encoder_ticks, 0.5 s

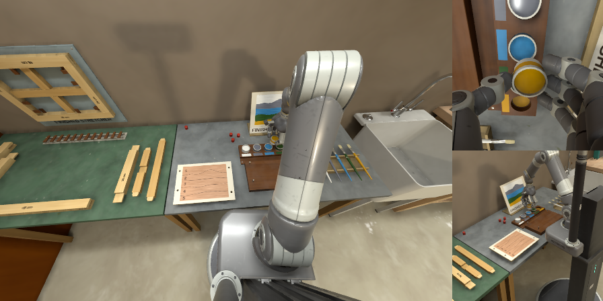R joints 2 30 -14 103 -5 56 -41, 587 -122 105, 0 0 -100, 100 10 0, 43, tips 0 -32 175, 30 27 177, 0 35 179, -30 26 177. Torso joints 768. Base. Camera 13 157 777, 58 1 -81, 2 -100 0
2070,2393,1889,3222,1992,2681,1580,43,0,-32,175,30,27,177,0,35,179,-30,26,177,768,0,0,2048

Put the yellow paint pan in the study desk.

2194,2461,1889,3153,2002,2683,1458,28,0,-25,174,30,28,177,0,24,177,-30,27,177,768,0,0,2048
